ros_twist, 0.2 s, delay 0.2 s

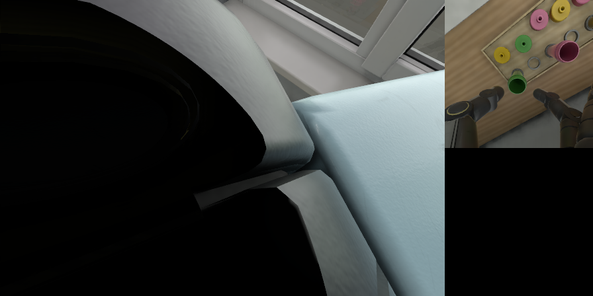R 719 -582 126, 1 1 -100, 86 51 1, 53, tips 0 -39 176, 30 125 157, 0 37 178, -30 125 157. Base. Camera 422 -352 689, 39 20 -90, 43 -90 -2

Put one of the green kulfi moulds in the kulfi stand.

twist: {linear: {x: -0.005, y: 0.004, z: -0.025}, angular: {x: 0.00, y: 0.00, z: 0.00}}
gripper: {position: 0.049}
thumb: {thumb_x: 0.000, thumb_y: 0.021, thumb_z: 0.000}
index: {index_x: 0.000, index_y: 0.000, index_z: 0.000}
middle: {middle_x: 0.000, middle_y: -0.021, middle_z: 0.000}
ring: {ring_x: 0.000, ring_y: 0.000, ring_z: 0.000}
cmd_vel: {linear: {x: 0.000, y: 0.000}, angular: {z: 0.00}}
